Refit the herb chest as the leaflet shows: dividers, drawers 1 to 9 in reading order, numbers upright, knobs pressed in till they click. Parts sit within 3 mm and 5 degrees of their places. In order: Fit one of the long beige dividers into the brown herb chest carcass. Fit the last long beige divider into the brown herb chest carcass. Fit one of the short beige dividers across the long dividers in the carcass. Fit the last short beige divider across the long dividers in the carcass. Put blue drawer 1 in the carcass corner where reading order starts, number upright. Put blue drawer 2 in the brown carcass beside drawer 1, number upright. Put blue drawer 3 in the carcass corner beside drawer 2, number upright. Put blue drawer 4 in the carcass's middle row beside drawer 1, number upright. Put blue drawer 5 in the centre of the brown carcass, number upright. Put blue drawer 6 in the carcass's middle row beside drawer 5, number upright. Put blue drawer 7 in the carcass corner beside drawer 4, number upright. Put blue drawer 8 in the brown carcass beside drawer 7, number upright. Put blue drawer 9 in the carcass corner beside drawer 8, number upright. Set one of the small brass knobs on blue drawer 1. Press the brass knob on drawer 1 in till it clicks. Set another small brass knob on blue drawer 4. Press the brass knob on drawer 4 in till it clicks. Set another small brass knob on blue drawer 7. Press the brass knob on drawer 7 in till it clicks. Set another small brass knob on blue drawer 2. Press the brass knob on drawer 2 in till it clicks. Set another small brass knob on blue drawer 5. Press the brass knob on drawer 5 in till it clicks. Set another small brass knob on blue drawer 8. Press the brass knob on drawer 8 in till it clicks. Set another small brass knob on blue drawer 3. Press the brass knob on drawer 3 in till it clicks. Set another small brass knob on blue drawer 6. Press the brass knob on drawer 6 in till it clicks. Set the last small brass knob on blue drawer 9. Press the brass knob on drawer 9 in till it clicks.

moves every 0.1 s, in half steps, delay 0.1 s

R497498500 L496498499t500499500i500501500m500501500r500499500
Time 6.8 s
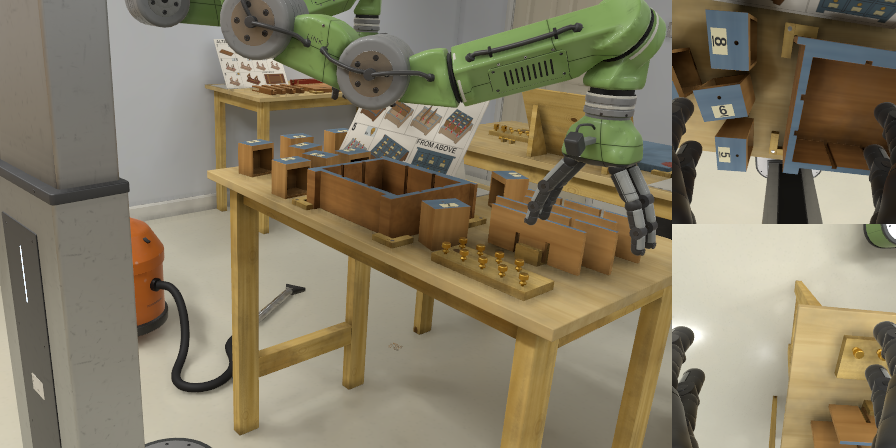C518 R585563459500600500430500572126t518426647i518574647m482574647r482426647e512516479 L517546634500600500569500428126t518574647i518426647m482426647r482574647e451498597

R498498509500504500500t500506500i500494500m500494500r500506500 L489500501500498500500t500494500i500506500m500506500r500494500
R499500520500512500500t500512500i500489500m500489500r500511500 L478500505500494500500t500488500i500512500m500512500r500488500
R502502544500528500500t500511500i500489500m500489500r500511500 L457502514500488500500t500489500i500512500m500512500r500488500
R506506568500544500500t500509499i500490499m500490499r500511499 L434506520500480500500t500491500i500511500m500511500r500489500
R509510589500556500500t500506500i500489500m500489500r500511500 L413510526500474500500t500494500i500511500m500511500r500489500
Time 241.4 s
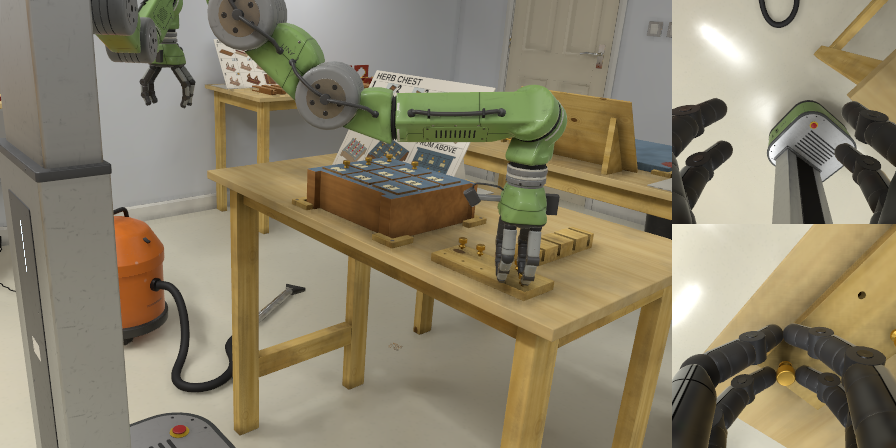C518 R573595493500600500514500599000t518493647i518507647m482516647r482486646e497528505 L390560691500600500598500478083t518549646i518450646m482451647r482550647e389517617

R497496501t500504497i500492496m500490497r500511497
R497486501t500502498i500496497m500494498r500507498
R497472501t500502499
R499454502
R494444508500498500500
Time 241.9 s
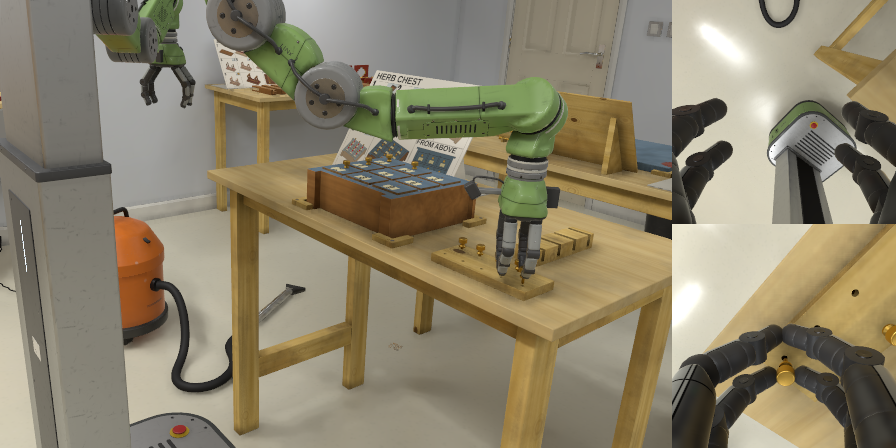C518 R573592493500600500514500599000t518493646i518506646m482515647r482487647e496528505 L390560691500600500598500478083t518549646i518450646m482451647r482550647e389517617

R482448538500490500500
R466462573499484502500
R459472595499480502500
R458478599502478501500
R456482598502478501500
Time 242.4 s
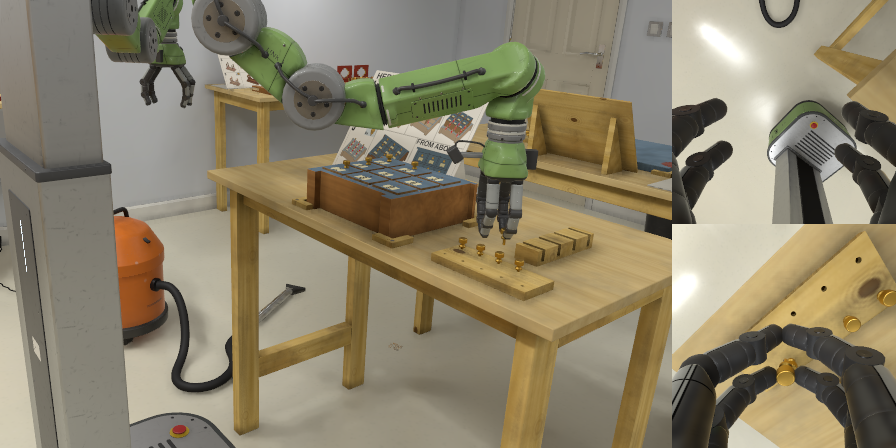C518 R566580509501600500502500600000t518493646i518506646m482515646r482487647e491530511 L390560691500600500598500478083t518549646i518450646m482451647r482550647e389517617

R456482598501478503500
R456482598501476503500
R456480598502476501500
R456480598502478501500
R458482597502478501500
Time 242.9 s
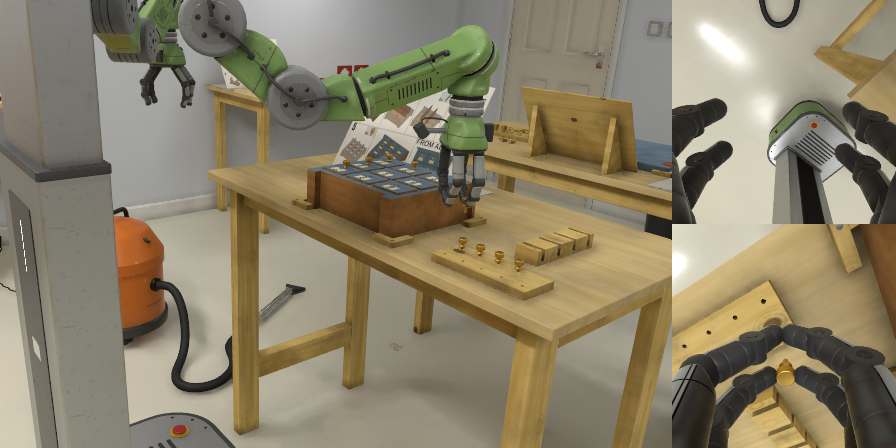C518 R555575536500600500481500598000t518493646i518506646m482515646r482487647e482531519 L390560691500600500598500478083t518549646i518450646m482451647r482550647e389517617

R458482597502478501500
R458480597500478500500
R456480598502478501500
R458480597502478501500
R459482595502478501500
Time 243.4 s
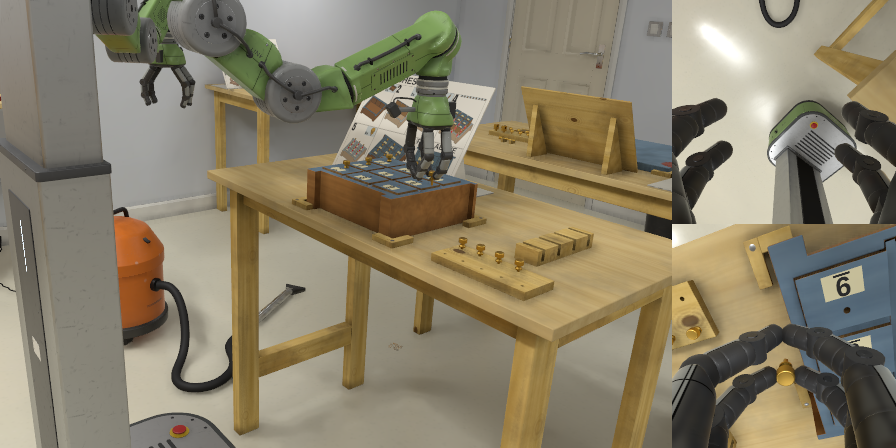C518 R544570562500600500461500592000t518493646i518506646m482515646r482487647e478530527 L390560691500600500598500478083t518549646i518450646m482451647r482550647e389517617

R458480597502478501500
R458480597502478501500
R458484592502478501500
R464502579502482501500
R471522562502486501500
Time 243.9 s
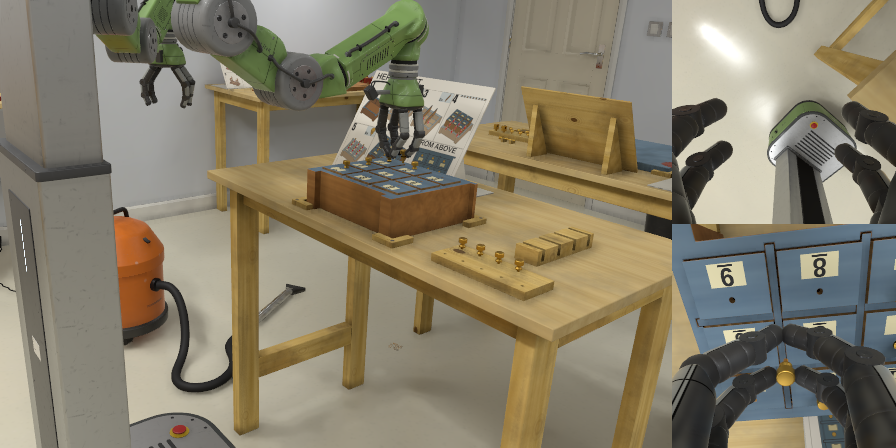C518 R533566588500600500444500583000t518493646i518506646m482515646r482487647e478527538 L390560691500600500598500478083t518549646i518450646m482451647r482550647e389517617

R484530535503492499500
R495526511
R499516497
hold
R499500494500500500500
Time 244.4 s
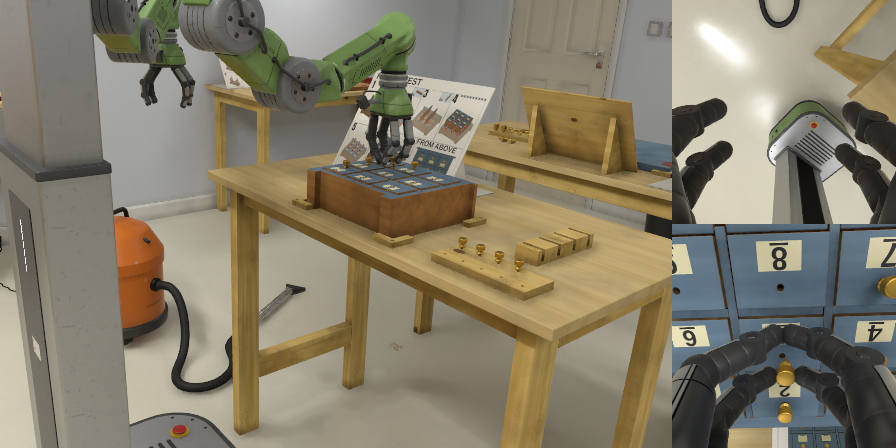C518 R530572595500600500440500580000t518493646i518506646m482515646r482487647e477529542 L390560691500600500598500478083t518549646i518450646m482451647r482550647e389517617

hold
hold
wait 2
R501498496
R502498494
hold
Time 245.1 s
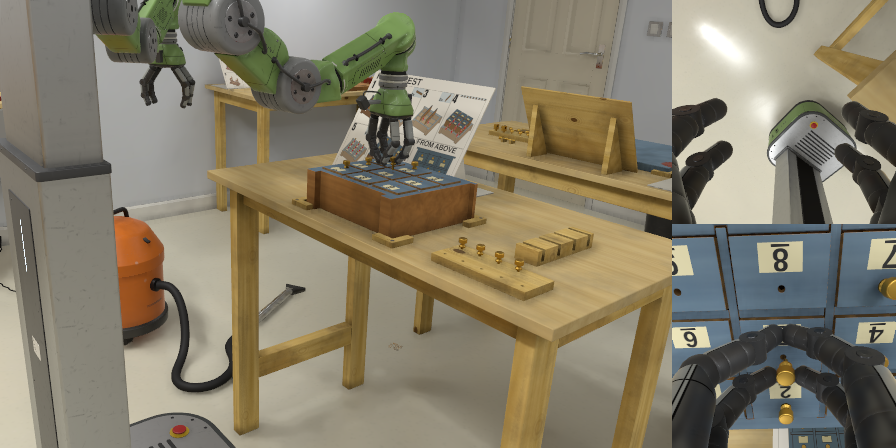C518 R530572595500600500440500580000t518493646i518506646m482515646r482487647e477529542 L390561692500600500598500478083t518549646i518450646m482451647r482550647e389517617

hold
R499500497
hold
R499502497
R501504498
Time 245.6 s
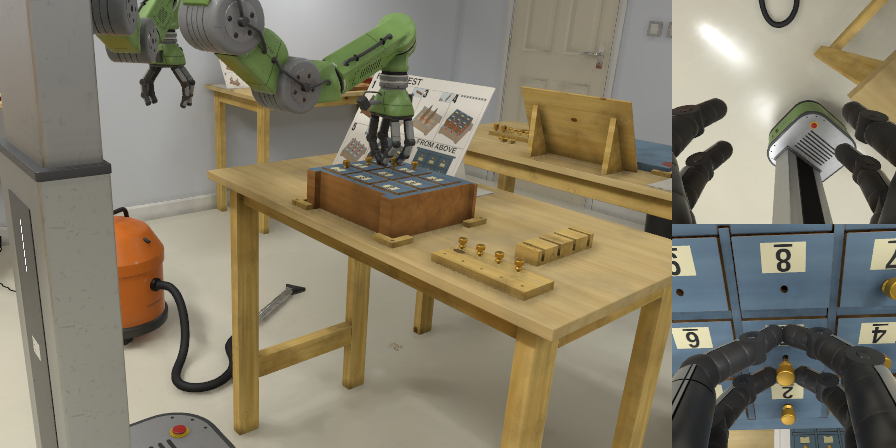C518 R530573594500600500440500580000t518493646i518506646m482515646r482487647e477529541 L390560691500600500598500478083t518549646i518450646m482451647r482550647e389517617

R501508498
R501508498
R499506497
hold
hold
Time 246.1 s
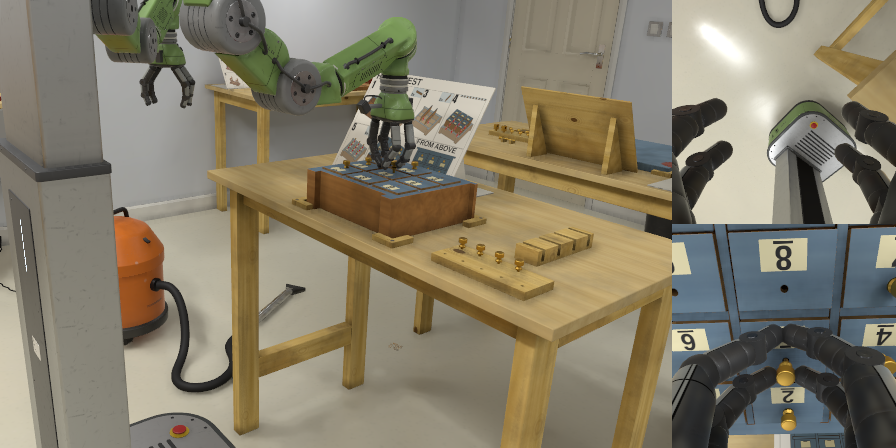C518 R531574595500600500440500580000t518493646i518506646m482515646r482487647e477530541 L390560691500600500598500478083t518549646i518450646m482451647r482550647e389517617

hold
R499504497
R499508497
R499510497
R499508497
R499504497t500499500i500501500m500497499r500503499
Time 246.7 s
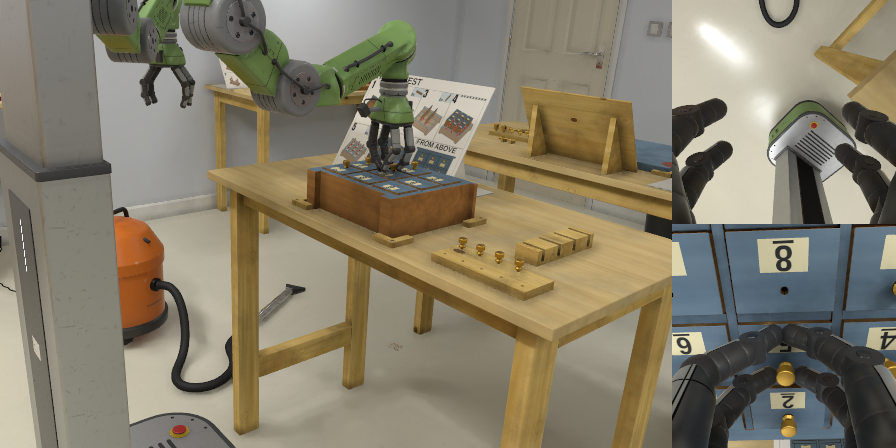C518 R530576595500600500440500580000t518493646i518506646m482515646r482487647e477530541 L390560691500600500598500478083t518549646i518450646m482451647r482550647e389517617

Rt500493501i500508501m500501500r500498500
Rt500489500i500512500m500504500r500494500
Rt500490500i500511500m500504500r500494500
Ri500507500r500495500
Rr500498500
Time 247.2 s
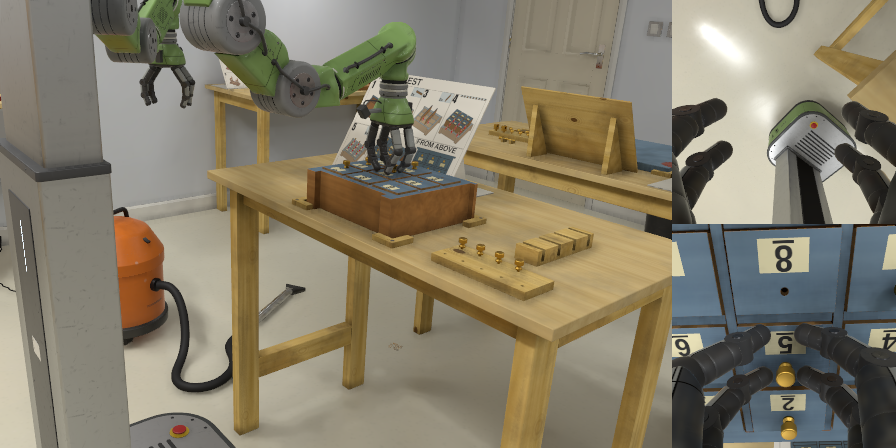C518 R530577595500600500440500580018t518482646i518517646m482518646r482482646e477530541 L390560691500600500598500478083t518549646i518450646m482451647r482550647e389517617

hold
hold
R499488497
R498480499t500502500i500498500m500497500r500503500
R498478499t500504500i500496500m500495500r500505500
R497480498t500504500
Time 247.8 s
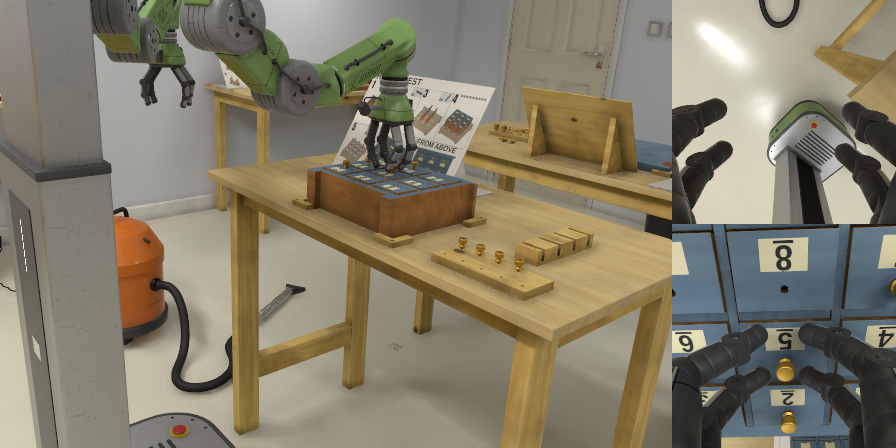C518 R530575595500600500440500580021t518481646i518518646m482519647r482481647e477530541 L390560691500600500598500478083t518549646i518450646m482451647r482550647e389517617

R498488496t500504500i500496500m500495500r500505500
R499494497t500504500i500496500m500495500r500505500
Rt500504500i500496500m500495500r500505500
R501500498t500504500i500496500m500495500r500505500
R499506497t500504500i500496500m500495500r500505500
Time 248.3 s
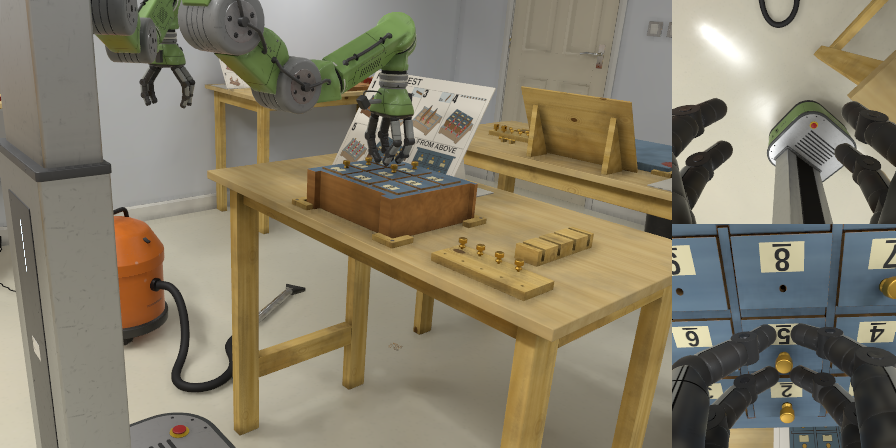C518 R530572595500600500440500580008t518488646i518512646m482511647r482489647e477529542 L390560691500600500598500478083t518549646i518450646m482451647r482550647e389517617

R499510497t500504500i500496500m500495500r500505500
R499512497t500504500i500496500m500495500r500505500
R499518497t500504500i500496500
R498524496t500501500i500498500m500496499r500503499
R498526496t500505498i500492497m500490496r500510496
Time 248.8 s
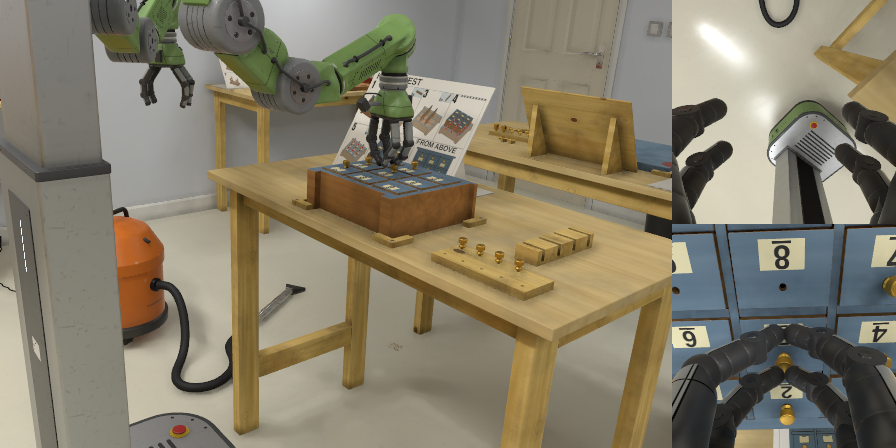C518 R530573595501600501440500580000t518493647i518508647m482508648r482492647e477529542 L390560691500600500598500478083t518549646i518450646m482451647r482550647e389517617

Rt500509496i500486494m500484493r500516493
Ri500487494
R501518496t500503499i500496498m500492498r500509498
R501508496t500502498i500497498m500492497
R501496496t500498499i500501499m500499499r500501499
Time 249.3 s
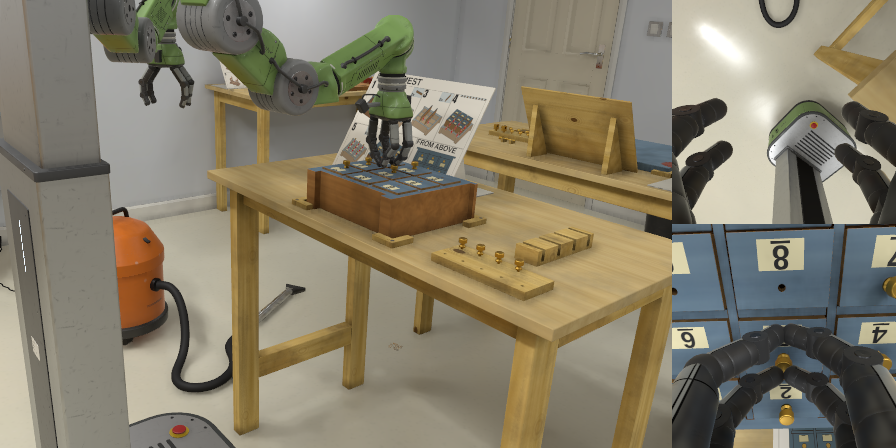C518 R530574595502600501440500580000t518495646i518506646m482507647r482492647e477530541 L389560691501600500598500478083t518549646i518450646m482451647r482550647e389518617

R501486496t500491500i500508500m500507500r500492500
R501480496t500487501i500513501m500513500r500486500
R498482496t500488501i500512501
R496490495t500494500
Ri500503500
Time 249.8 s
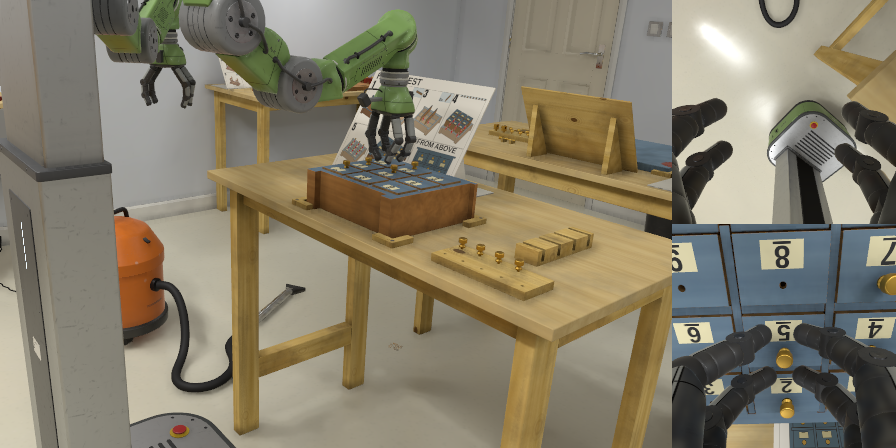C518 R530571595500600500440500580019t518482647i518517647m482516647r482484647e478529542 L390560692500600500598500478083t518549646i518450646m482451647r482550647e389517617

hold
hold
hold
hold
R503498488500502500500
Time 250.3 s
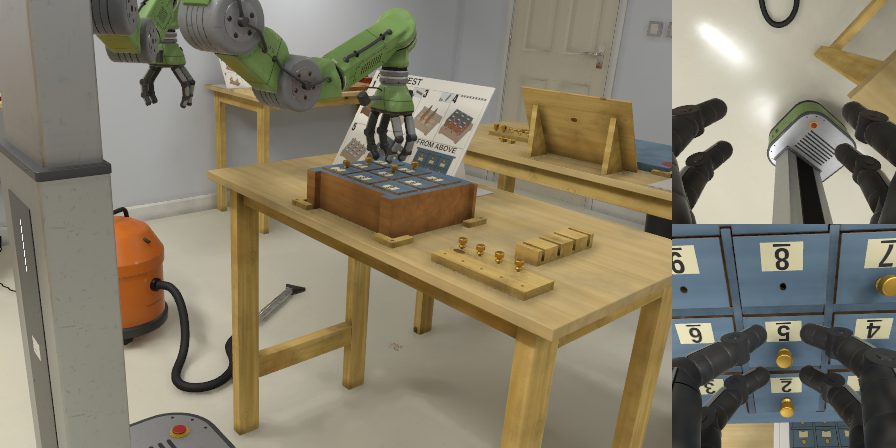C518 R530570595500600500440500580023t518480646i518520647m482520647r482480647e478528542 L390560692500600500598500478083t518549646i518450646m482451647r482550647e389517617

R508500474500508500500
R518502452500516500500
R527504434500524500500
R535504418500530500500
R539504408500532500500
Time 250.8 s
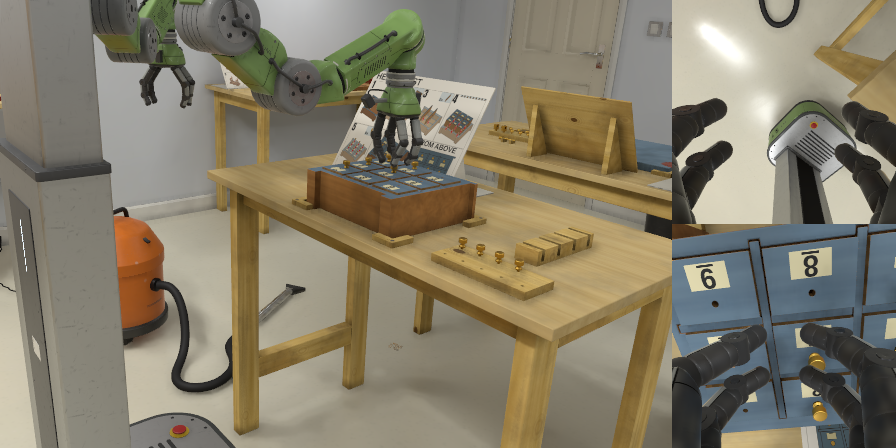C518 R533571588500600500446500584023t518480646i518520647m482520647r482480647e478530538 L390561692500600500598500478083t518549646i518450646m482451647r482550647e389517617

R540504404500534500500
R540506404500534500500
R539504406498534499500
R539506406498534499500
R539506406498534499500
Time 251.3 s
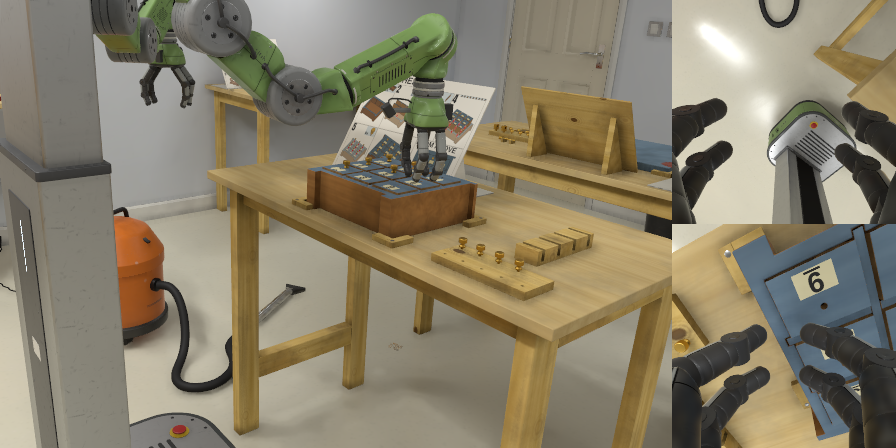C518 R544572564500600501474499597023t518480646i518520647m482520647r482480647e479532528 L390560691500600500598500478083t518549646i518450646m482451647r482550647e389517617

R540508407500534500500
R537522412500534500500
R533538418498530499500
R521554442498520499500
R512562467498512499500
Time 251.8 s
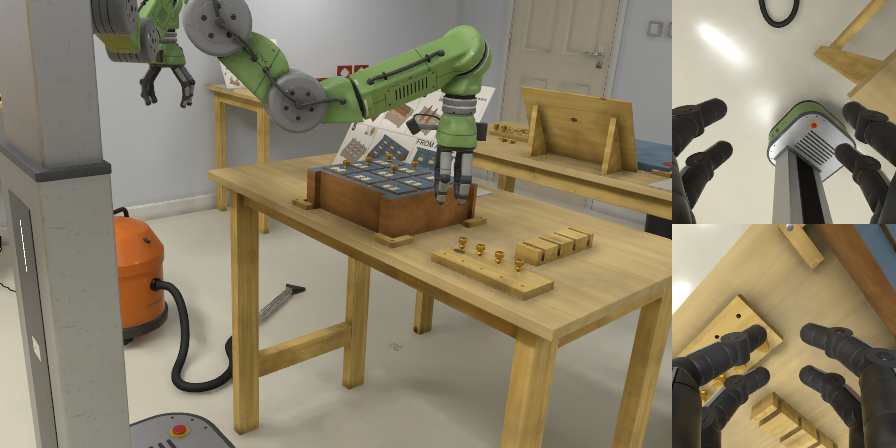C518 R554576540500600501506499600023t518480646i518520647m482520647r482480647e482533521 L390560691500600500598500478083t518549646i518450646m482451647r482550647e389517617

R503552488
R499534497
hold
hold
R498500499
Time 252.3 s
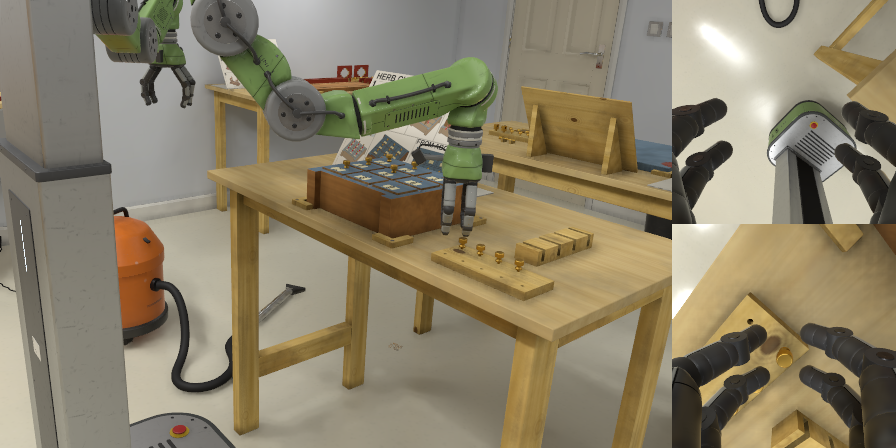C518 R557589534500600500513500599023t518480646i518520647m482520647r482480647e482536519 L390560691500600500598500478083t518549646i518450646m482451647r482550647e389517617

hold
hold
R498506499
R498514499
R498520499
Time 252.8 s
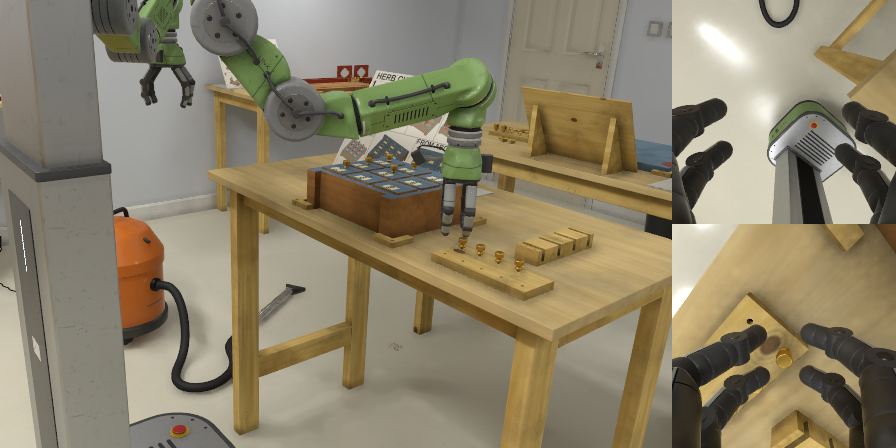C518 R557589534500600500513500599023t518480646i518520647m482520647r482480647e481536519 L390560691500600500598500478083t518549646i518450646m482451647r482550647e389517617

R498520499
R497520498
R498516499
R498508499
hold
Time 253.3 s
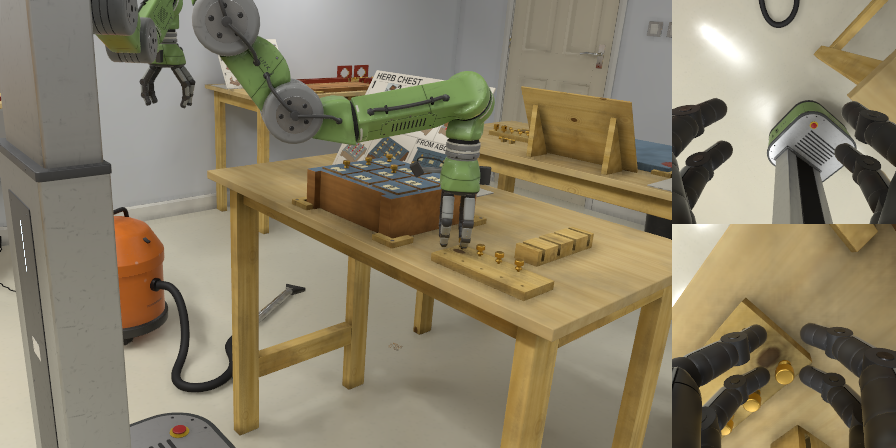C518 R556595534500600500513500599023t518480646i518520647m482520647r482480647e481537519 L390560691500600500598500478083t518549646i518450646m482451647r482550647e389517617

hold
Rt500502500i500497500m500496500r500503500
Rt500505500i500494500m500494500r500506500
hold
Rt500505500i500494500m500494500r500506500
Rt500505501i500494500m500494500r500506500
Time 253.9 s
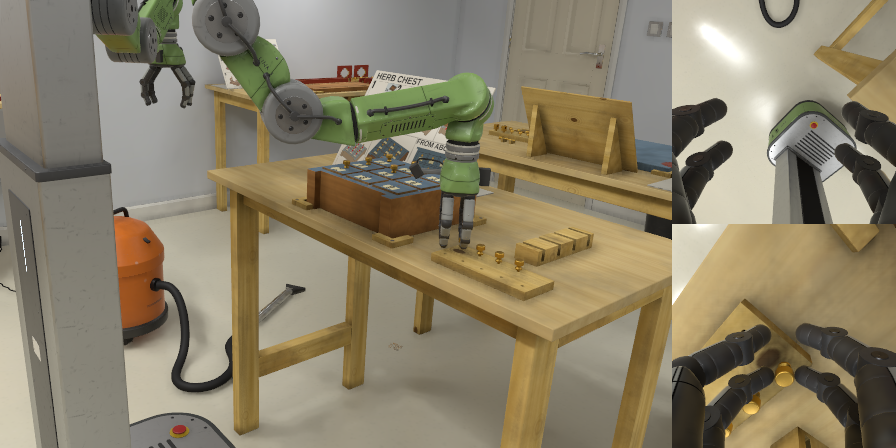C518 R556595534500600500513500599015t518484646i518516647m482515647r482485647e481537519 L390560691500600500598500478083t518549646i518450646m482451647r482550647e389517617

Rt500505500i500494499m500499499r500501499
Rt500505500i500494500
Rt500506500i500494500
Rt500505500i500495500
Rt500501499i500497499m500496499r500504499
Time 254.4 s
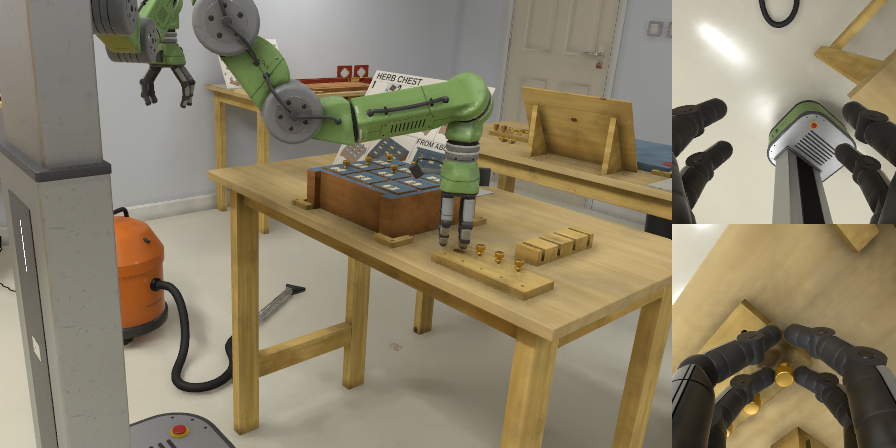C518 R556595534500600500513500599001t518491647i518508647m482515647r482485647e481537519 L390560691500600500598500478083t518549646i518450646m482451647r482550647e389517617

Rt500504497i500493496m500490497r500509497
R498488499t500502498i500496497m500493498r500506498
R498474499m500494498
R498458499
R497442501
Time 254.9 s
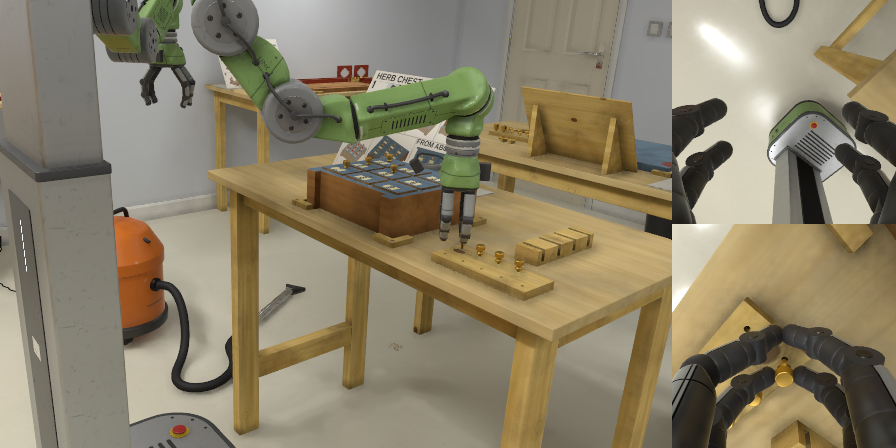C518 R556592534500600500513500599000t518493646i518506646m482514647r482486647e481537519 L390560691500600500598500478083t518549646i518450646m482451647r482550647e389517617

R491426511500496500500
R479420524499488502500
R464438548499478502500
R447462568501470503500
R438476579501466503500
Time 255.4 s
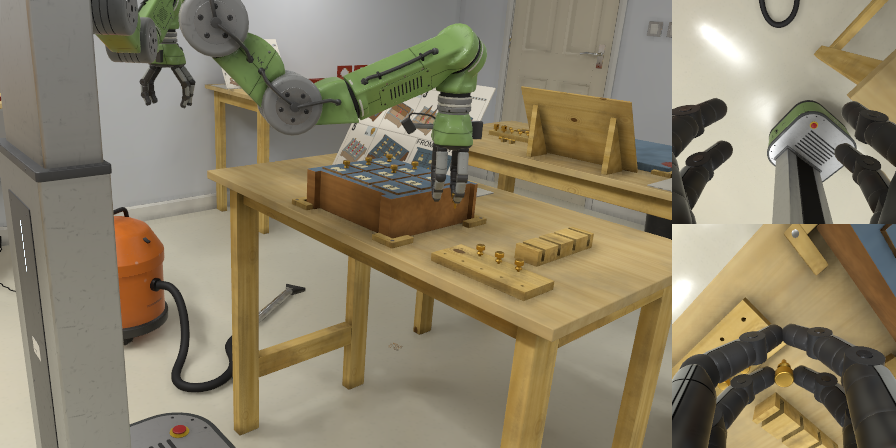C518 R552576539501600500505500600000t518493646i518506646m482514647r482486647e480534521 L390560691500600500598500478083t518549646i518450646m482451647r482550647e389517617

R436480582502464501500
R437482581500462500500
R437482581500462500500
R437480581501464503500
R435480579501464503500
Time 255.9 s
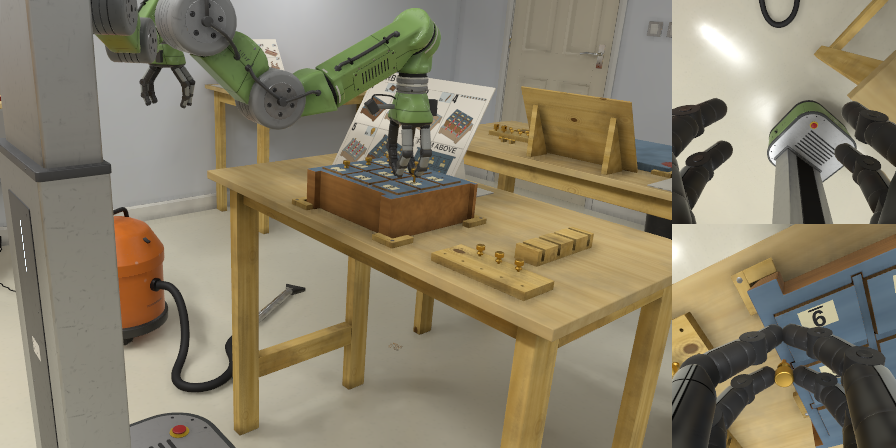C518 R536570561501600500472501596000t518493646i518506646m482514647r482486647e472533526 L390560691500600500598500478083t518549646i518450646m482451647r482550647e389517617

R436482578502464501500
R439486577502466501500
R450506565502472501500
R461526548502478501500
R478532526502488501500
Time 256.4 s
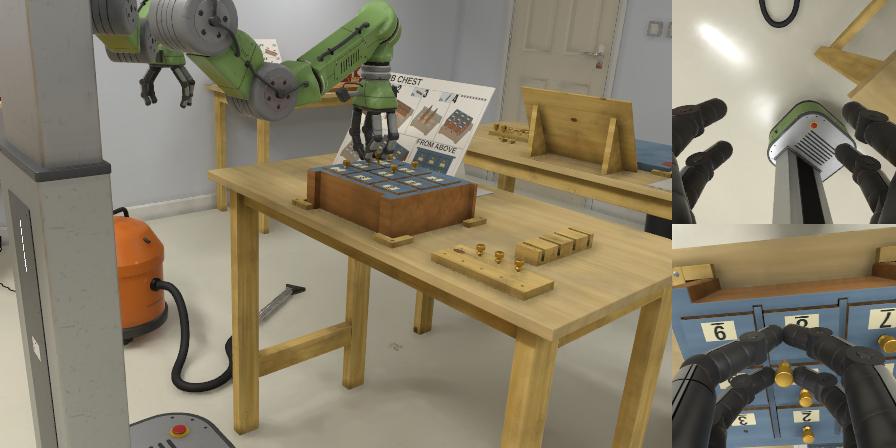C518 R519568583501600499443501582000t518493646i518506646m482514647r482486647e468531531 L390560692500600500598500478083t518549646i518450646m482451647r482550647e389517617

R493526507502494501500
R499514497
hold
hold
hold
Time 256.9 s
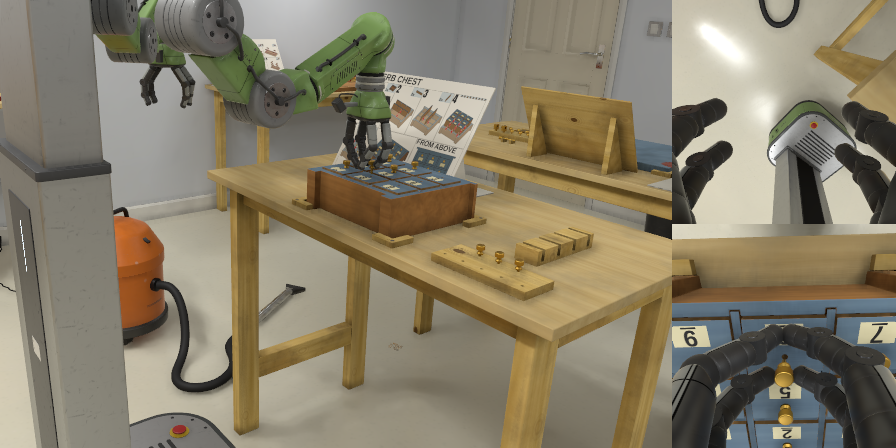C518 R517573585500600500439500579000t518493646i518506646m482514647r482486647e467534532 L390560691500600500598500478083t518549646i518450646m482451647r482550647e389517617

R498504499
R498508499
R498508499
R499506497
R499504497
